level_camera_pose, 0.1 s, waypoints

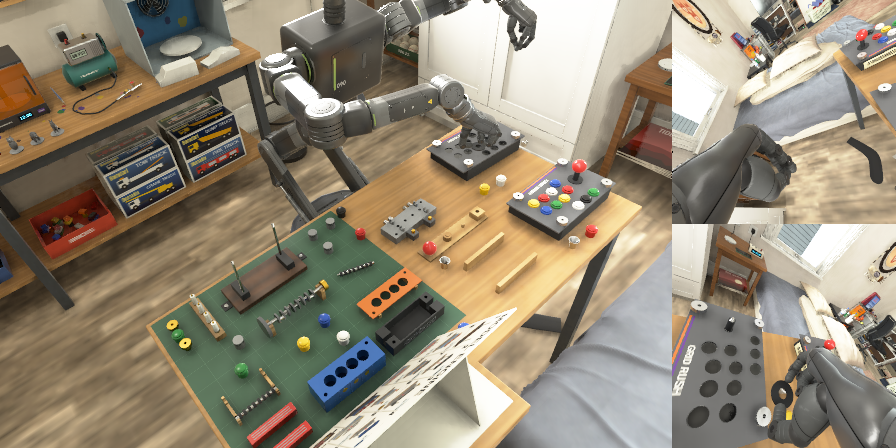R 307 832 1094, 0 100 0, 100 0 7, 19, tips 17 23 107, 17 70 108, 6 45 64, -10 42 57, -22 41 52. L 498 742 1482, 0 100 -1, -84 0 54, 0, tips 12 -44 121, 24 -47 125, 7 -54 126, -10 -42 61, -22 -40 55. Base. Camera 1735, -7 70 71, 99 10 0
R577708524500600500600500507019t500500500i500500500m500500500r500500500l500500500 L624686620500600499416500554000t500500500i500500500m500500500r500500500l500500500 B500500500

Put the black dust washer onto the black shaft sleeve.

R584705536500600500600500509004t500503499i500495498l500500501 L625685620500600499416500554000t500501500m500503498l501500499
